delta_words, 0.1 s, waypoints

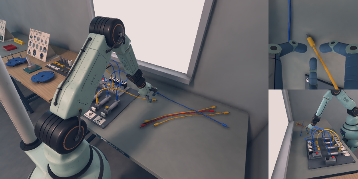R 115 650 763, 47 86 19, -80 50 -32, 30, tips 0 -23 133, 20 12 133, -20 12 132. Base. Camera 693, 0 60 80, 100 1 0

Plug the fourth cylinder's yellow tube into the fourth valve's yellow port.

R left 4 away 7 tipnear 1 cw 14 tipleft 2 close 1t500500500i501500500m500500501 B500500500
